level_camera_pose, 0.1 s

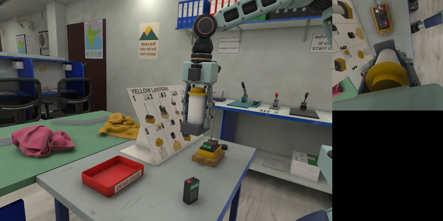R 107 152 597, 1 100 1, 83 0 -56, 61. Base. Camera 337, 1 21 98, 100 -6 0
R527538399501600501583500444061 B500500500

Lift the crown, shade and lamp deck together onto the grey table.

R523550397500600501583500445052
